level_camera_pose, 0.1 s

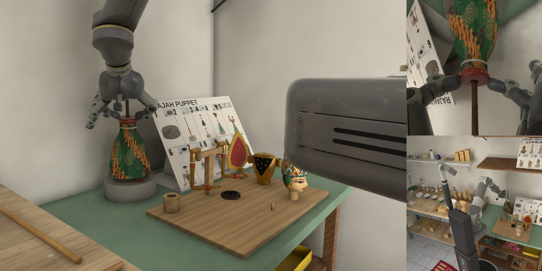R -217 117 885, -8 76 65, -100 -5 -6, 41, tips 0 -34 158, 30 101 174, 0 31 160, -30 100 174. Base. Camera 347, 0 19 98, 100 0 0
R446529471492576565400495494041t500500500i500500500m500500500r500500500 B500500500

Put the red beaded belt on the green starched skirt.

R446530471492576565400495494027t500503499m500495498
